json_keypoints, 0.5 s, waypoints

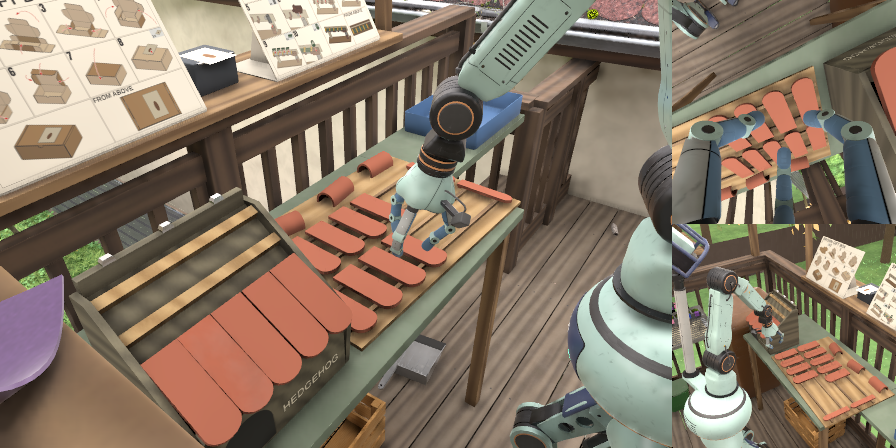R 361 52 199, 24 3 -97, 91 34 24, 52, tips 0 -34 146, 29 17 147, -29 17 146. Base. Camera 166 743 728, 36 -74 -57, -91 -40 -4
{"arm": {"points": [332.2, 47.9, 315.1, 328.6, 39.8, 190.2, 393.6, 64.2, 207.2], "thumb": [0.0, -33.7, 146.3], "index": [29.4, 16.6, 146.8], "middle": [-29.3, 16.9, 146.2]}, "base": [0.0, 0.0, 0.000]}

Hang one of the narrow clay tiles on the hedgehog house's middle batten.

{"arm": {"points": [323.3, -142.7, 267.9, 313.8, -160.6, 144.2, 368.0, -114.1, 154.3], "thumb": [0.0, -34.0, 146.4], "index": [29.8, 17.0, 146.5], "middle": [-29.7, 17.0, 146.3]}}
